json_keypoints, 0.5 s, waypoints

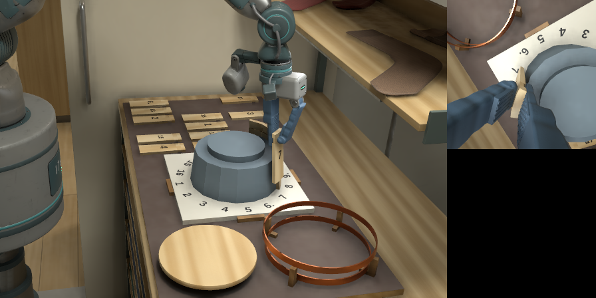R 651 -177 163, 7 -6 -100, -75 65 -10, 8. Base. Camera 347 -1234 701, 16 87 -46, 99 -15 5
{"arm": {"points": [642.0, -169.9, 282.2, 661.4, -186.6, 164.2, 640.2, -168.2, 161.4]}, "base": [0.0, 0.0, 0.000]}

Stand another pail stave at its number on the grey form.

{"arm": {"points": [639.5, -167.5, 256.7, 656.0, -183.0, 138.4, 640.8, -169.8, 136.3]}}
